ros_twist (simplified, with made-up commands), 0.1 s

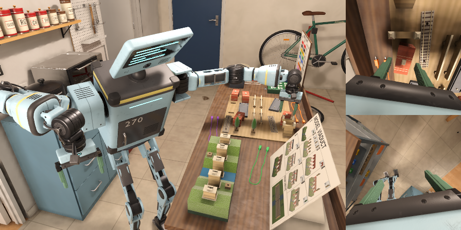R 411 -369 216, 0 0 -100, 0 -100 0, 110. L 390 769 83, -1 1 -100, -89 -46 1, 61. Base. Camera 1127 -441 788, -75 45 -48, 54 84 -5

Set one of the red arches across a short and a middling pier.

right_twist: {linear: {x: 0.000, y: 0.000, z: 0.000}, angular: {x: 0.00, y: 0.00, z: 0.00}}
right_gripper: {position: 0.110}
left_twist: {linear: {x: 0.002, y: -0.002, z: -0.028}, angular: {x: 0.00, y: 0.00, z: 0.00}}
left_gripper: {position: 0.061}
cmd_vel: {linear: {x: 0.000, y: 0.000}, angular: {z: 0.00}}
